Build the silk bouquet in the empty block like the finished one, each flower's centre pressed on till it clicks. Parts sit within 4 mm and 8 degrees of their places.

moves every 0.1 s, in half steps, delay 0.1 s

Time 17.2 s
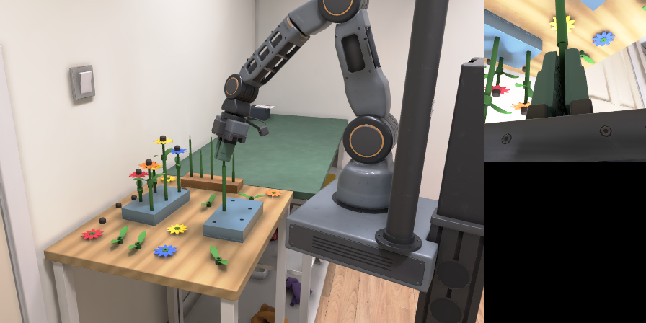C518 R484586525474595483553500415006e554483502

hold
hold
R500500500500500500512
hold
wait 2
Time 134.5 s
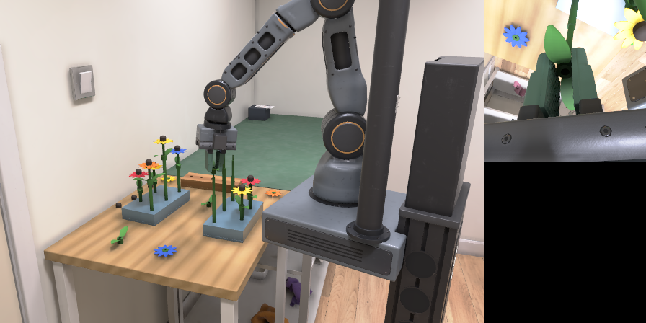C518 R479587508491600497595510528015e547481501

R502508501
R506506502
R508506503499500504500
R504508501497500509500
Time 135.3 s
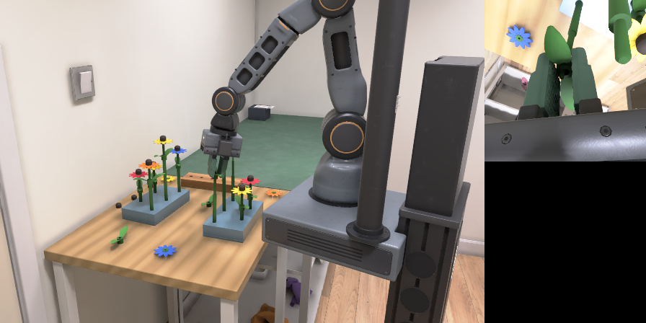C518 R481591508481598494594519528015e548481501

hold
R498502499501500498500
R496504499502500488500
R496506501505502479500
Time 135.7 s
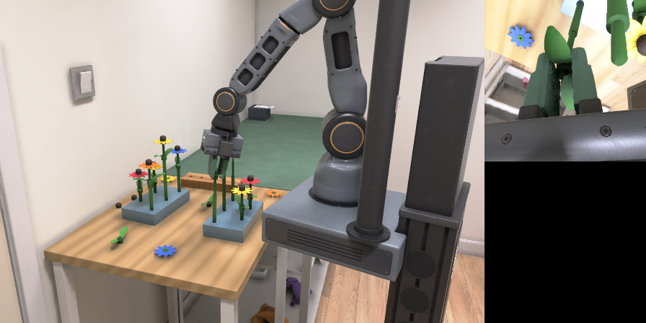C518 R481591508482598494594519528015e548481501

R494510500508500477500
R496514499507500479500
R499522497503500484500
R498530499501500490500
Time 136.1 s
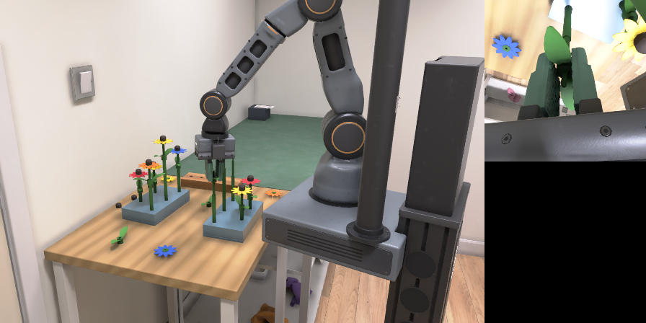C518 R480594508498600499596502528015e540482502

R498534499501500496500
R500532500
R502524501
R501516503500500500509
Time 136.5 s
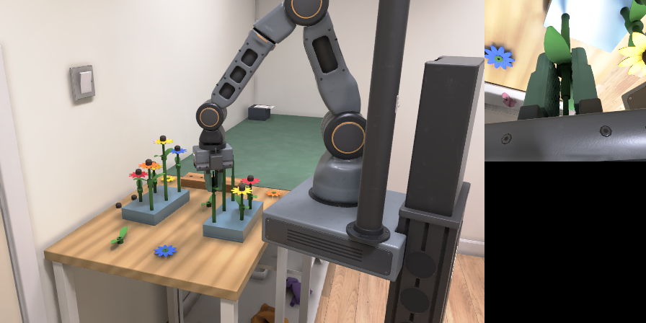C518 R479601508501600500596499528015e533485502

hold
R500502500
hold
hold
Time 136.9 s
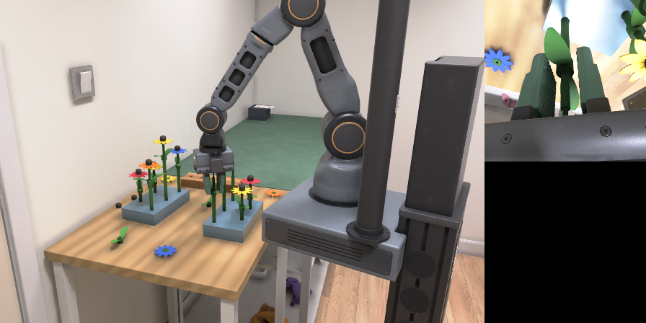C518 R479602508501600500596499528024e531485502

hold
hold
hold
R500484500
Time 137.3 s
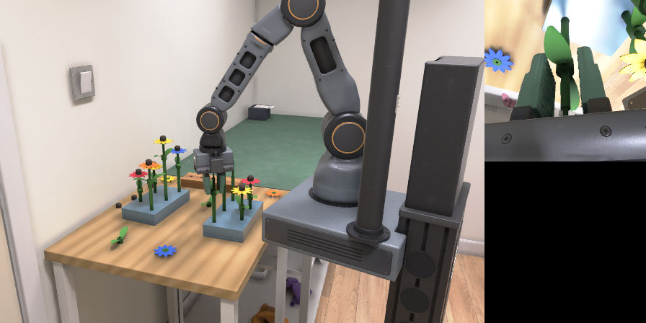C518 R479602508501600500596499528024e531485502

R500466500
R500440500
R497426501
R490434511500504500500
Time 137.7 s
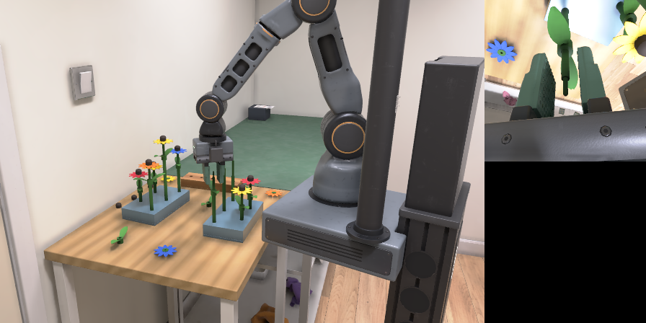C518 R479593508501600500596499528024e537483502

R480456527500508500500
R465478553500516500500
R452498577500524500500
R455526588500532500500
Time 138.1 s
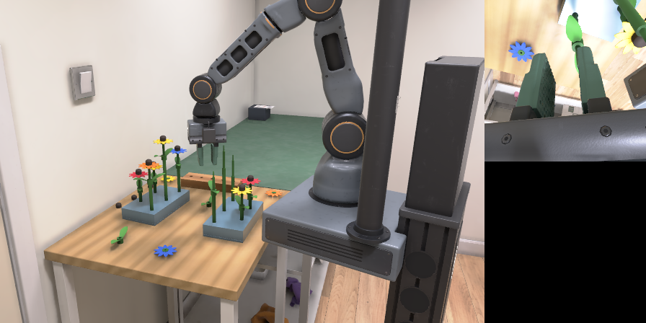C518 R474584516501600500598500519024e541482503

R466552586500536500500
R480572578502538501500
R492584571502540501500
R504590567502540501500
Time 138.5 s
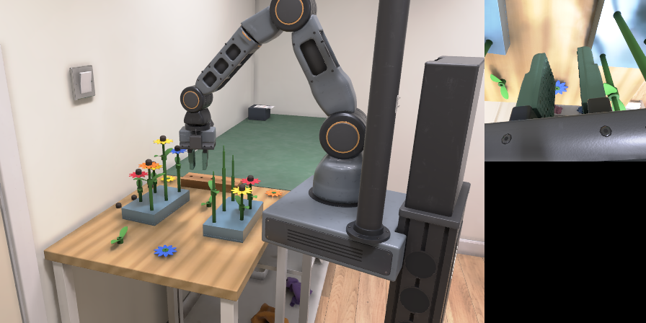C518 R467596534501600500600499492024e527488511

R512590563502538501500
R518586559502532501500
R521578556500526500500
R519556543500516500500
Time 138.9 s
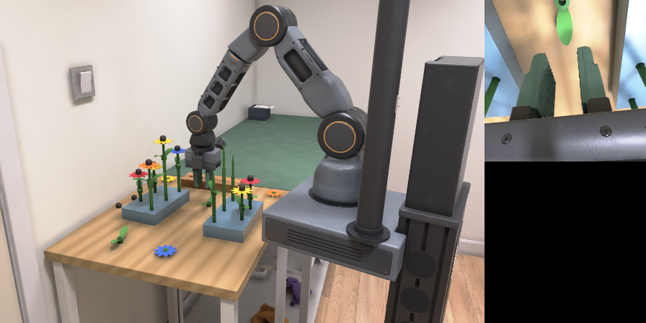C518 R470615548501600500594499467024e517497522

R516534529502510501500
R508514513
hold
hold
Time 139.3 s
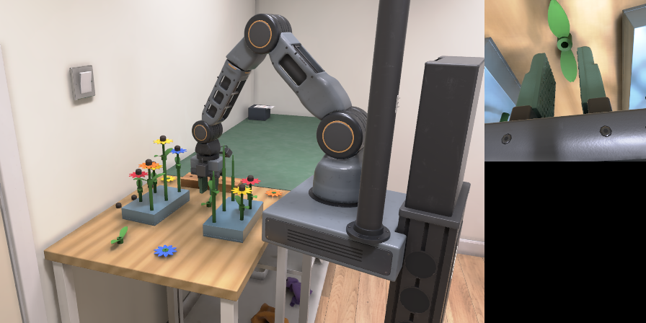C518 R473621553501600500592499460024e514502527

hold
R500516500
R499534502
R499542502
R500538500
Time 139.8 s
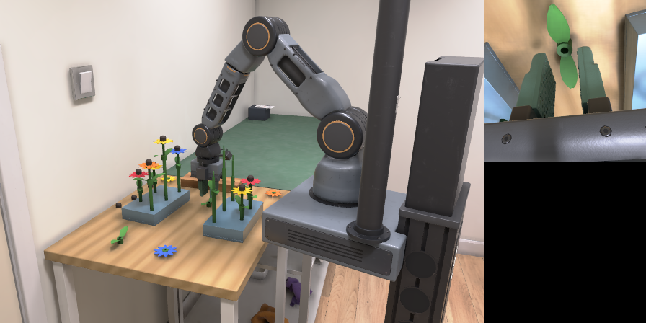C518 R472625553501600500592499461024e512504528

R500526500
R500516500
hold
hold
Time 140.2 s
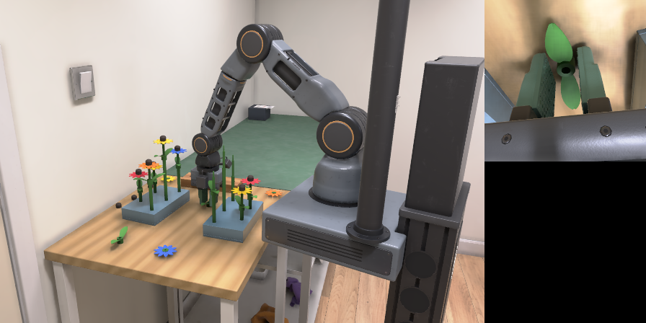C518 R472631553501600500592499461024e509508530

R500500500500500500491
hold
hold
hold
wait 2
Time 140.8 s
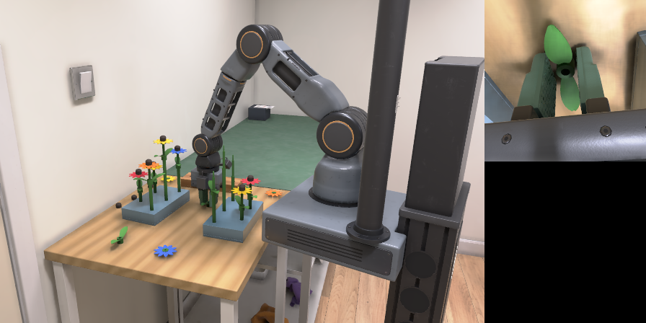C518 R472631553501600500592499461018e509508530

hold
hold
R500486500
R500470500
R503444499500506500500
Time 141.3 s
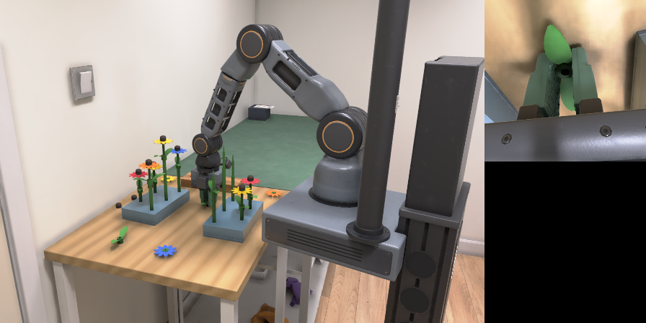C518 R472630553501600500592499461015e509507530

R506422500500514500500
R513404500500522500500
R518398498500528500500
R523400495500534500500
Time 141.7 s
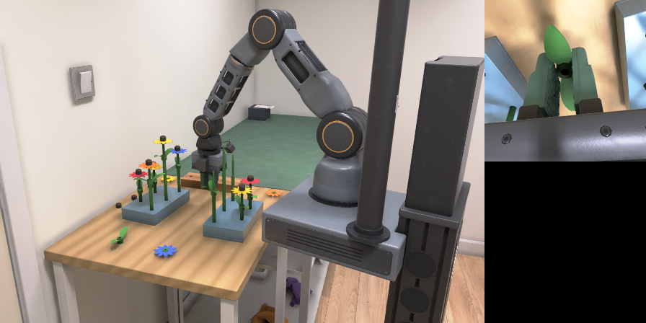C518 R474614553500600500588500452015e518497525

R530404491498536499500
R539408484498534499500
R546414476500532500500
R553428468501528498500
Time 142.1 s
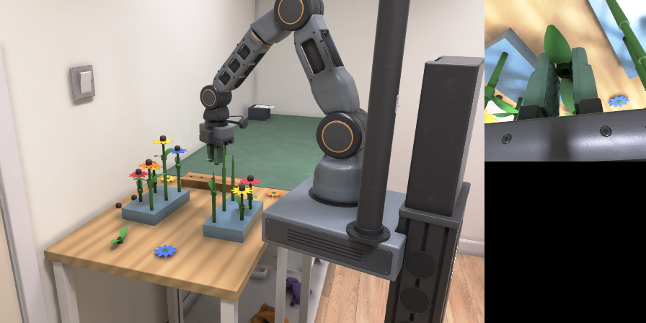C518 R480593551500600500573500431015e534487517

R552446465501522498500
R537464473500514500500
R522478484
R511490493499502497500
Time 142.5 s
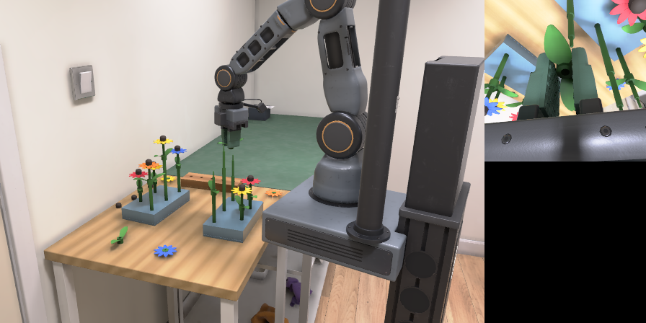C518 R491580544500600501560501420015e549481507

R505496498
R501498498
hold
hold
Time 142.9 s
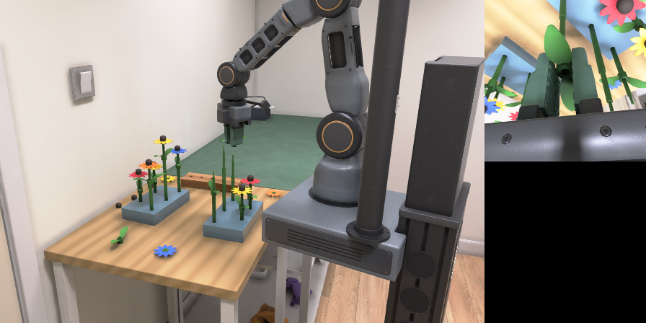C518 R492579543501600500559500419015e551480506

hold
R499502502501500503500
R499506502
R499510502503500503500
R497512501
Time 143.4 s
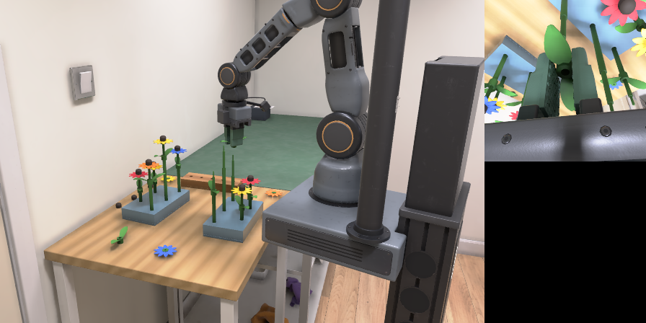C518 R492580543500600501559501419015e551480506

R497512501504500501500
R499512502504500501500
R499512502505500504500
R499510502505500504500
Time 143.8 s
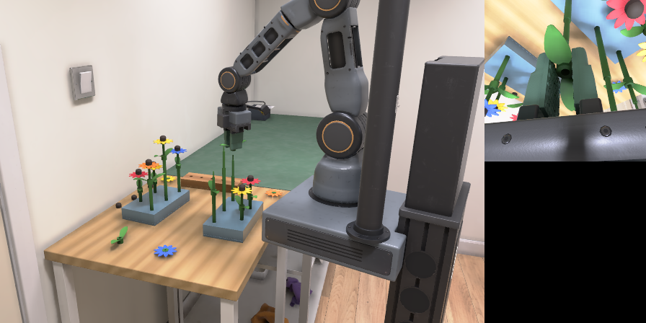C518 R492582544498600504559504420015e550481506

R499510502505500504500
R500512500505500504500
R500512500505500504500
R500510500
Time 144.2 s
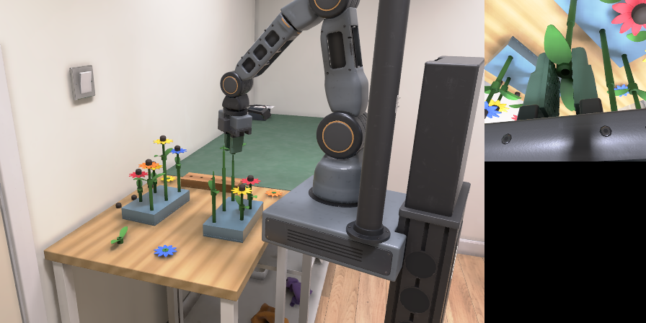C518 R492585544495600508559509420015e550481506

R500510500
R500510500
R500512500
R499512502
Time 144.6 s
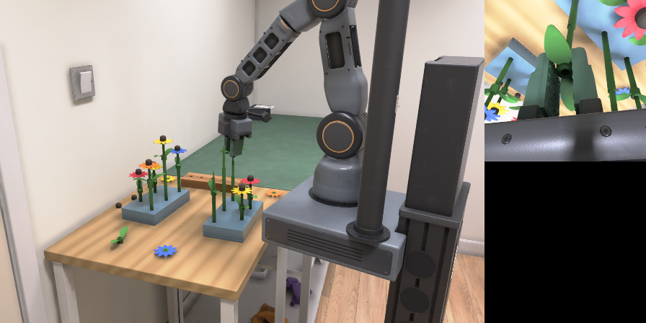C518 R492587544495599508559510420015e549481507

R501510498
R504506495
R504506495505500504500
R503508497510500508500
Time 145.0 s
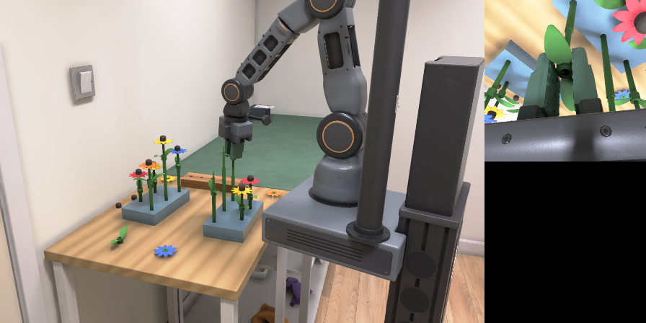C518 R492589543494599509559510420015e548481507

R503510499512500508500
R500508500510500508500
R500504500507500505500
hold
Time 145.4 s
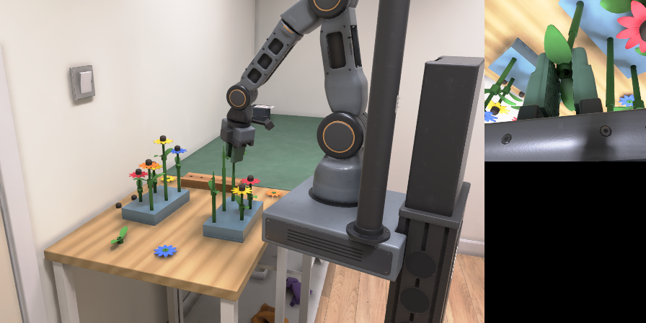C518 R492591543489598517558520421015e549481506

hold
R500500500498500499500
R497504501491500495500
R497506503483500488500
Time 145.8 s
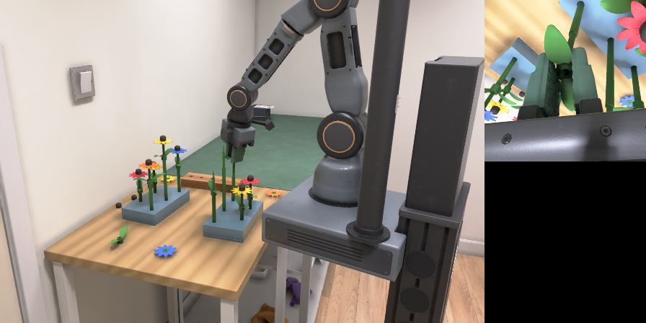C518 R492591543489598516558519421015e549481506

R496510505480500485500
R497514503479500486500
R499522504486500491500
R499530502494500494500
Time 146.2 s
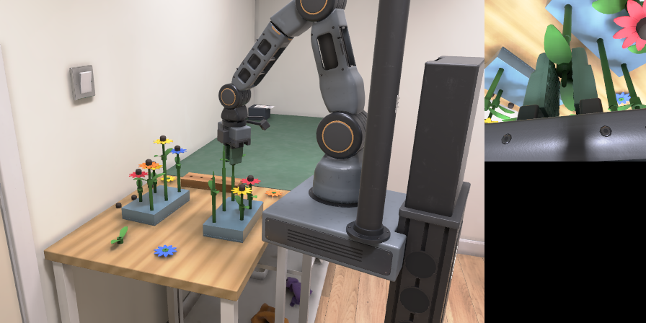C518 R492594544499600502559502419015e543482510

R500534500
R500534500
R500524500
R500514500500500500508
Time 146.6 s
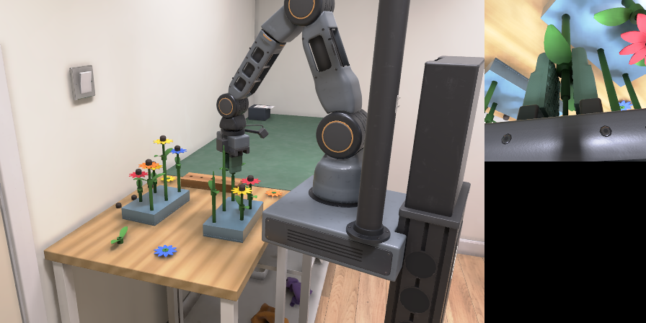C518 R492601544501600500559500419015e537485514

R500506500
hold
hold
hold
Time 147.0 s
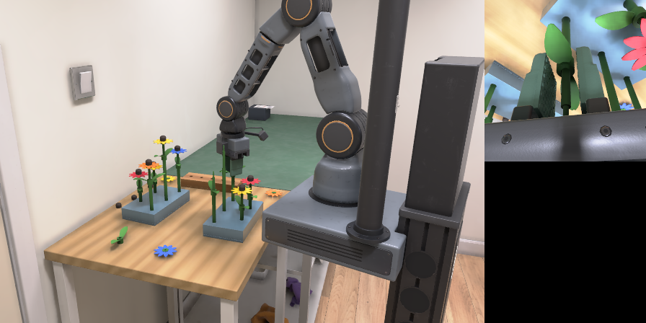C518 R491602544501600500559500419023e536485515

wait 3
R500486500
R500468500
R500442500
R498428499
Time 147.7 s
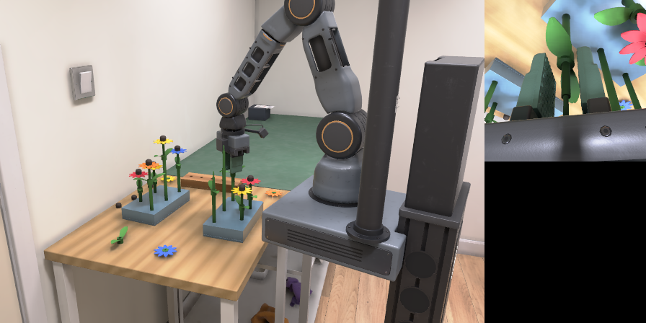C518 R491599544501600501559500419023e538484514

R485438501500498500500
R465458503498496499540
R432474495498492499540
R409486481500488500540
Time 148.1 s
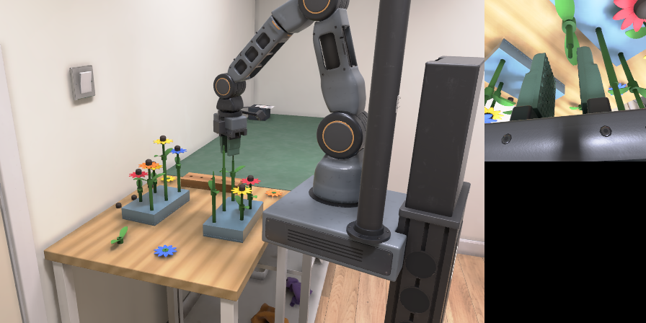C518 R488586544501600500560500420023e544482510

R403504456500484500540
R411520433499482502532
R429536416499480502500
R445548407499478502500
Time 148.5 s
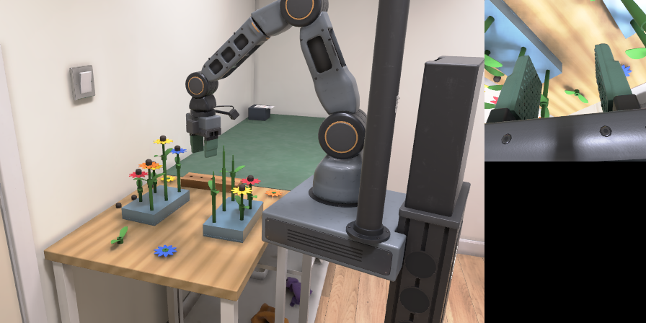C518 R469586536501600500569500427056e532486510

R459556403499478502500
R469560400500478500500
R476564403500478500500
R480566404497478501500
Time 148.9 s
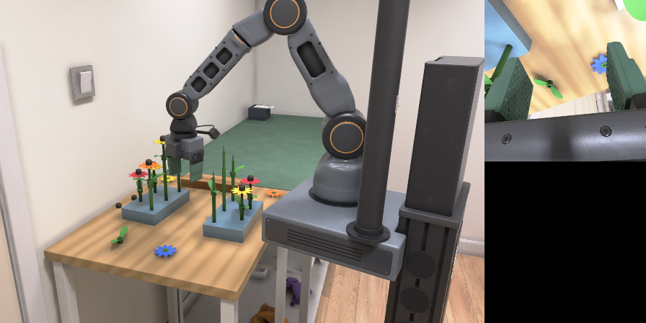C518 R459597515501600501580500440070e521491505

R482570405497480501500
R481572407499480502500
R479572414499484502500
R479564425498488499500
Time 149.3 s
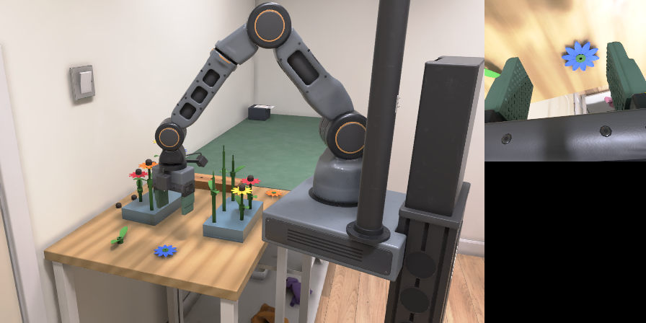C518 R454612495501600501588500453070e510498497

R482550447498492499500
R488532468499496502500
R494516487499498502500
hold
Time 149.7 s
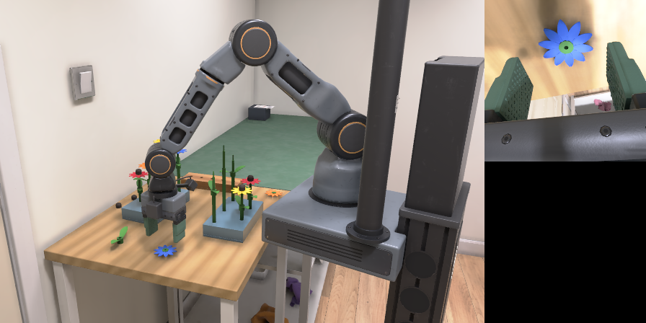C518 R451623483501600500591499459070e503506490

hold
hold
R502516501
R502532501
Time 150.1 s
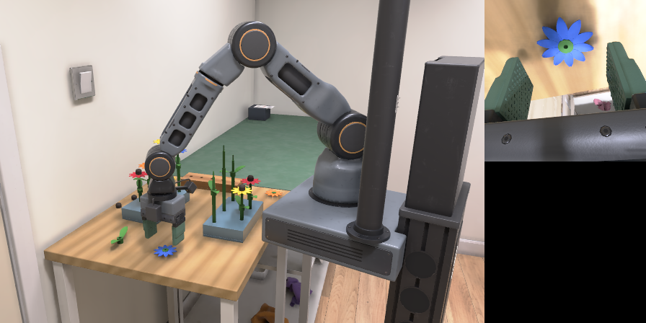C518 R450624482500600500591500459070e502507490

R501538498
R501536498
R500526500
R499516502
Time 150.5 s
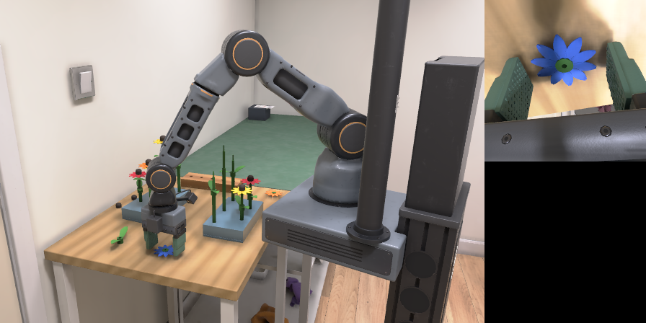C518 R451632482501600500591500459070e499511489

hold
hold
R500500500500500500483
hold
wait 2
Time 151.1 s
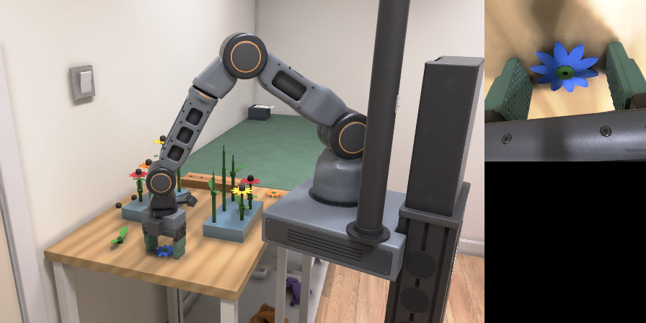C518 R451633482500600500591500459070e498512489

hold
hold
R500500500500500500494
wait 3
R500486500
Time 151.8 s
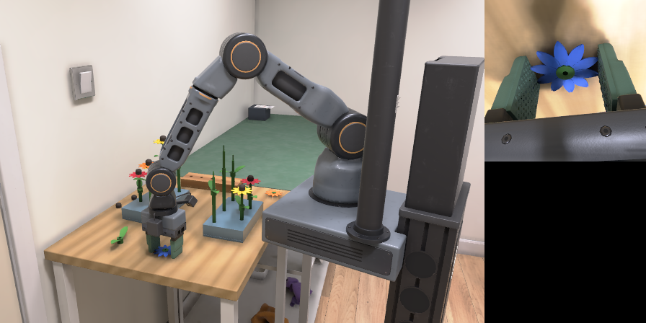C518 R451633482500600500591500459056e498513489

R502468501500498500500
R509444503500492500500
R519424507500484500500
R533410516500476500500
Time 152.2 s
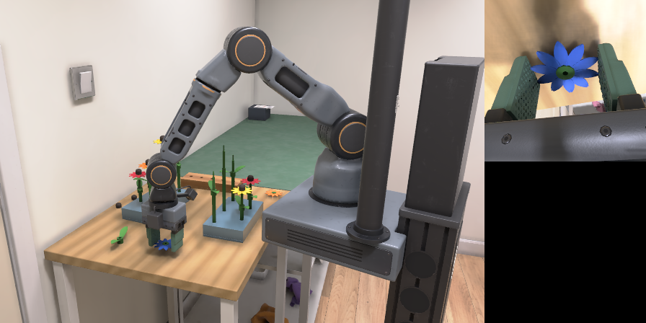C518 R451626483500600500592500461056e501508490

R543408521500470500500
R549412523501466498500
R550416526501464498500
R550418532500462500500
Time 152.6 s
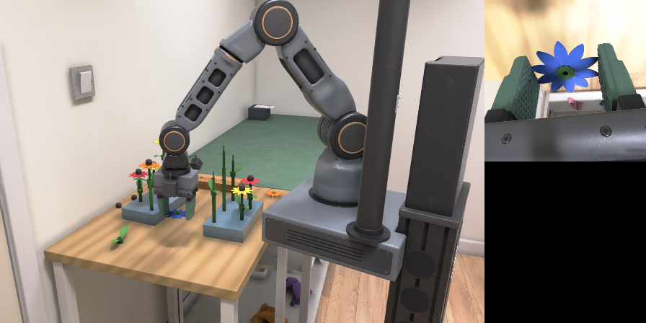C518 R460607487500600500598500482056e516494493

R552422539500462500500
R554426546501462498500
R553434554501464498500
R548448563501470498500
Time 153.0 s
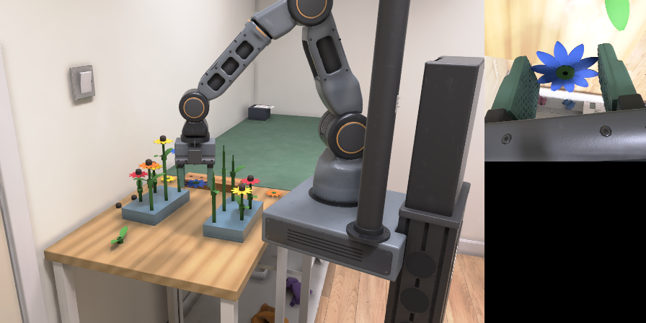C518 R471589495500600500599500510056e535484498

R539464566501476498500
R523482555501484498500
R512496534500492500500
R504502518
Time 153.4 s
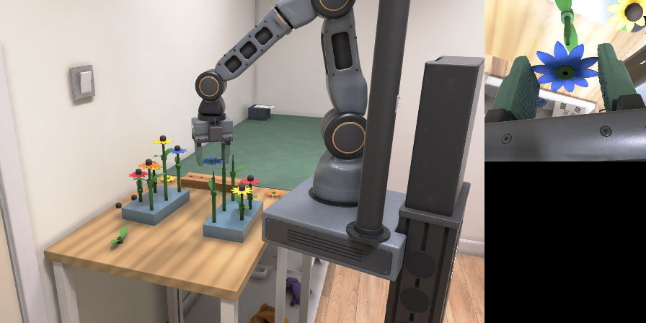C518 R479581507500600499596500528056e547481501

R501502509
R501500504
hold
hold
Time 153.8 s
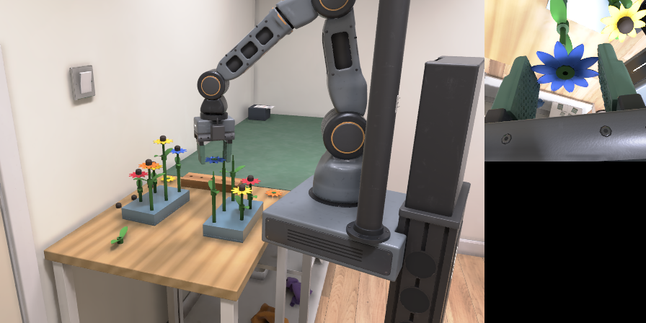C518 R480581510500600499596500529056e548481501

hold
R498502499
R499506496
R498508493
R498510493
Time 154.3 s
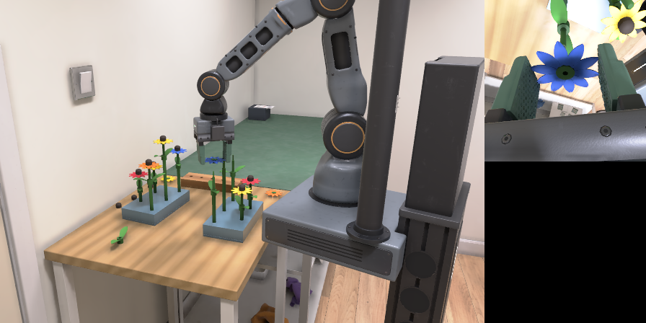C518 R480582510500600499596500529056e547481501

R498510495
R499510497
R501512498
R501512498
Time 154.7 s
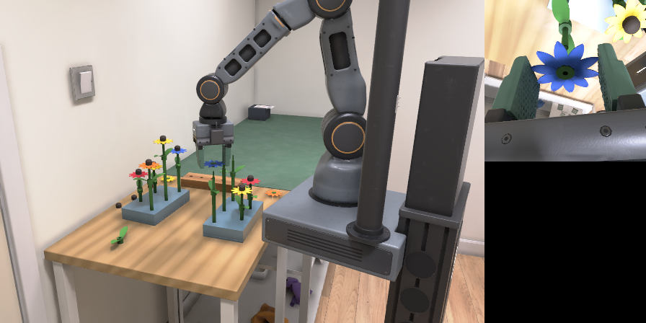C518 R479584508500600499596500529056e546481501

R500510500
R500510500
R500512500
R500512500
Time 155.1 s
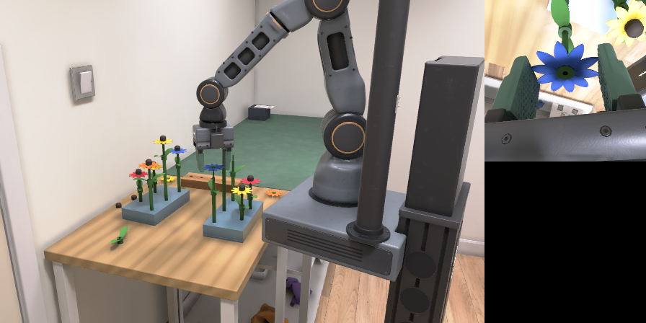C518 R479586508500600499596500529056e544481501

R500510500
R500510500
R500512500
R500512500
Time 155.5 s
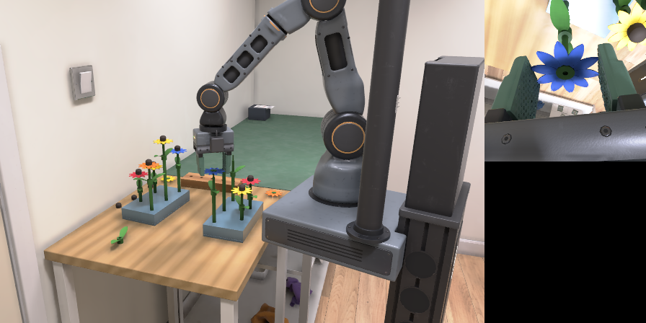C518 R479589508500600499596500529056e542482501

R500510500
R500506500
hold
hold
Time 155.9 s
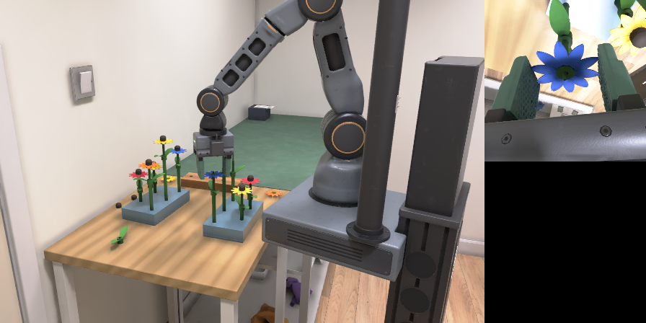C518 R479591508500600499596500529056e540482502

R500500500503500499512
hold
R500500500500500500500
hold
